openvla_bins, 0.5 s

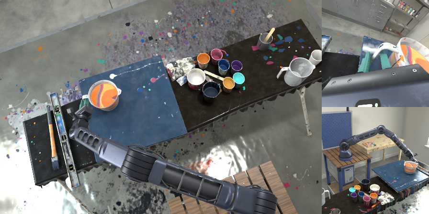R -415 -36 1637, -5 -75 66, 71 -49 -50, 26. Camera 1655, -10 -35 -93

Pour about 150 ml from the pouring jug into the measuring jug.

127 123 115 130 134 126 0
